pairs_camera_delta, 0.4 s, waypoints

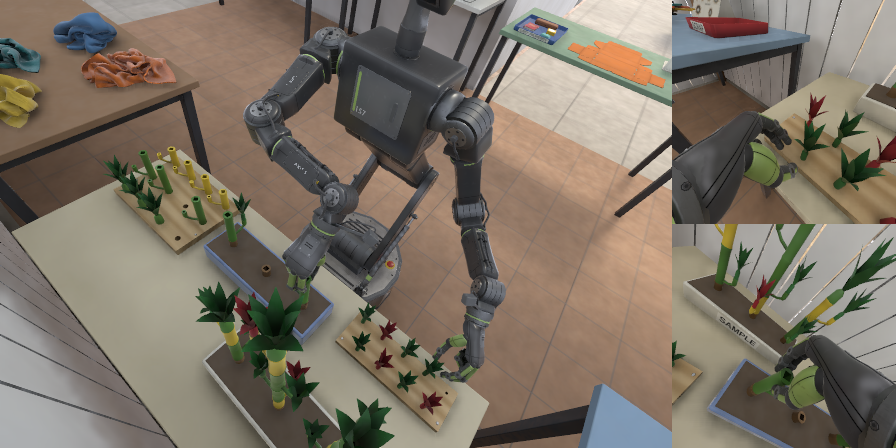R -72 136 771, -14 63 76, -61 55 -57, 18, tips 15 29 125, 24 61 126, 6 62 125, -10 43 56, -22 42 51. L 271 360 834, -69 59 41, -33 -77 55, 28, tips 15 -25 125, 24 -68 125, 6 -68 125, -10 -41 66, -21 -39 60. Base. Camera 872, 13 -60 -79

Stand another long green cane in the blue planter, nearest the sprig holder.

R: position x=-1 y=+7 z=+9 rotation rx=-0.2 ry=-1.0 rz=-1.4 grip=-15 thumb thumb_x=+1 thumb_y=+7 thumb_z=-1 index index_x=-1 index_y=-5 index_z=-1 middle middle_x=+0 middle_y=-1 middle_z=+0 ring ring_x=+0 ring_y=+0 ring_z=+0 little little_x=+1 little_y=-1 little_z=+1 | L: position x=+0 y=+0 z=+0 grip=+1 thumb thumb_x=+0 thumb_y=+0 thumb_z=+0 index index_x=+0 index_y=+0 index_z=+0 ring ring_x=+0 ring_y=+0 ring_z=+0 little little_x=+0 little_y=+0 little_z=+0 | base forward=+0 left=+0 turn_left=+0.0
